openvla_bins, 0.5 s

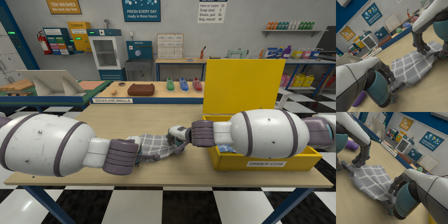R 37 175 645, -6 75 66, -46 -61 65, 35, tips 22 30 153, 34 86 155, 9 86 155. L -143 211 589, -6 75 66, 19 66 -73, 36, tips 22 -30 153, 33 -86 154, 9 -86 154. Base. Head 0 32. Camera 520, 0 -85 -52

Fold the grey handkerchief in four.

135 99 105 122 139 135 59 128 132 128 128 124 128 128 124 128 134 85 112 122 137 131 60 128 124 128 127 131 127 128 132 128 128 128 128 128 128
